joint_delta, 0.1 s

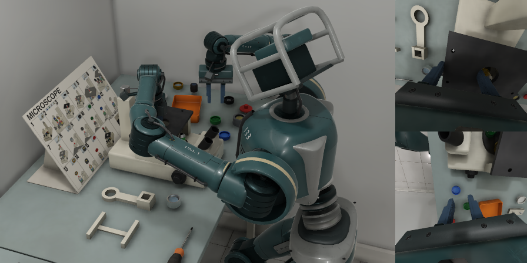R joints 97 77 -75 126 -76 107 124, 332 -316 183, 0 -1 -100, 96 29 0, 32. L joints 103 -5 -93 67 -76 91 71, 465 -95 161, 0 -1 -100, 0 -100 1, 75. Torso joints 291. Base. Camera -169 1226 1161, 29 -77 -56, -94 -34 -1

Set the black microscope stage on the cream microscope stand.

R500500500500500500499500 L499499500498500500499515 B500500500
